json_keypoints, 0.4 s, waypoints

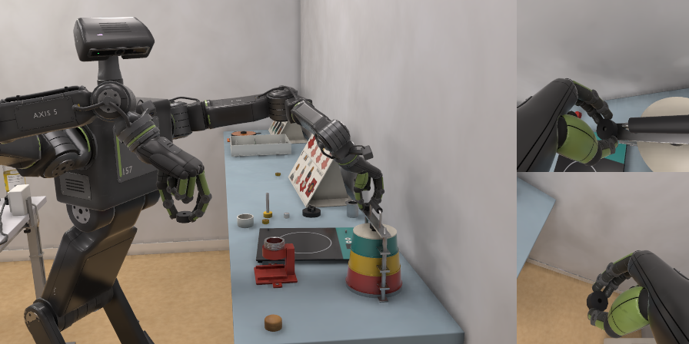R 489 -302 349, 1 0 -100, 94 35 1, 21, tips 16 27 124, 25 63 126, 6 64 126, -11 43 56, -22 42 51. L 595 322 195, -1 1 -100, -45 -89 -1, 23, tips 16 -28 124, 24 -64 125, 6 -67 126, -10 -40 65, -21 -39 59. Base. Camera 1085 -1017 664, -51 82 -26, 85 52 -3
{"right": {"points": [488.0, -301.0, 469.2, 470.1, -308.8, 349.0, 508.8, -294.3, 349.5], "thumb": [15.5, 27.4, 124.2], "index": [24.5, 63.3, 125.9], "middle": [5.7, 64.3, 125.9], "ring": [-10.5, 42.6, 55.9], "little": [-22.0, 41.5, 50.9]}, "left": {"points": [595.9, 320.1, 315.3, 585.7, 302.6, 195.1, 604.9, 340.9, 195.6], "thumb": [15.6, -27.6, 124.1], "index": [23.8, -64.4, 125.2], "middle": [6.3, -66.5, 125.9], "ring": [-9.8, -40.0, 65.0], "little": [-21.3, -38.9, 59.0]}, "base": [0.0, 0.0, 0.000]}

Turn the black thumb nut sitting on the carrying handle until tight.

{"right": {"points": [486.9, -299.5, 470.2, 476.1, -304.7, 350.0, 500.9, -295.4, 350.3], "thumb": [17.0, 45.6, 119.1], "index": [22.5, 52.7, 122.6], "middle": [5.9, 55.7, 123.0], "ring": [-9.9, 42.1, 56.3], "little": [-21.6, 41.5, 50.9]}, "left": {"points": [592.7, 320.6, 314.8, 579.2, 319.4, 194.8, 605.2, 325.3, 194.8], "thumb": [16.2, -45.4, 119.0], "index": [22.6, -56.3, 122.9], "middle": [5.6, -58.1, 122.2], "ring": [-9.8, -39.9, 60.8], "little": [-20.4, -38.9, 56.0]}, "base": [0.0, 0.0, -0.001]}
